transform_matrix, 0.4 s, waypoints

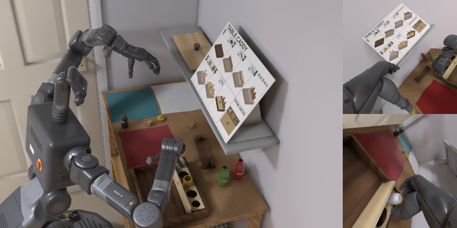R 485 -253 79, 41 -12 -91, 26 97 -1, 38, tips 15 10 124, 15 83 126, 7 43 74, -10 40 66, -22 39 59. L 450 -11 392, 20 -16 -97, -77 58 -26, 96, tips 15 12 123, 21 -106 124, 4 -106 125, -13 -107 122, -28 -104 102. Base. Camera -270 -1378 1468, 41 65 -64, 86 -52 2
right matrix: -0.876 0.261 0.405 0.485 0.231 0.965 -0.121 -0.253 -0.423 -0.013 -0.906 0.079; gripper: 0.038; thumb: 0.015 0.010 0.124; index: 0.015 0.083 0.126; middle: 0.007 0.043 0.074; ring: -0.010 0.040 0.066; little: -0.022 0.039 0.059
left matrix: -0.601 -0.773 0.205 0.450 -0.799 0.580 -0.155 -0.011 0.001 -0.257 -0.966 0.392; gripper: 0.096; thumb: 0.015 0.012 0.123; index: 0.021 -0.106 0.124; middle: 0.004 -0.106 0.125; ring: -0.013 -0.107 0.122; little: -0.028 -0.104 0.102
base: 0.000 0.000 0.000

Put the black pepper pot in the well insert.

right matrix: -0.886 0.261 0.383 0.481 0.238 0.965 -0.107 -0.208 -0.398 -0.003 -0.918 0.116; gripper: 0.041; thumb: 0.015 0.009 0.124; index: 0.015 0.085 0.126; ring: -0.010 0.040 0.065
left matrix: -0.601 -0.773 0.205 0.450 -0.799 0.580 -0.156 -0.011 0.001 -0.257 -0.966 0.392
base: 0.000 0.000 0.001
